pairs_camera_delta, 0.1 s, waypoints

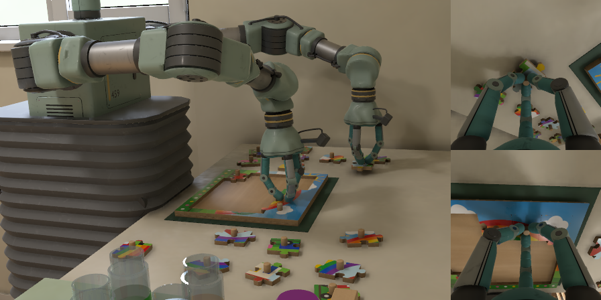R 132 95 1277, 12 97 19, -74 22 -63, 10, tips 0 -11 146, 11 7 146, -12 7 146. L 352 21 1513, 5 97 24, -58 22 -79, 7, tips 0 11 147, 9 -5 147, -11 -6 147. Base. Camera 439, -5 -97 -24

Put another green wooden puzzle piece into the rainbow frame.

R: position x=-2 y=-7 z=-4 rotation rx=-0.6 ry=+0.1 rz=-0.4 grip=+11 thumb thumb_x=+0 thumb_y=-7 thumb_z=+0 index index_x=+3 index_y=+1 index_z=+0 middle middle_x=-4 middle_y=+3 middle_z=+0 | L: position x=-61 y=-16 z=-45 rotation rx=-1.7 ry=-32.5 rz=-8.1 grip=-7 thumb thumb_x=+0 thumb_y=-8 thumb_z=-4 index index_x=-11 index_y=+6 index_z=-7 middle middle_x=+11 middle_y=+6 middle_z=-6
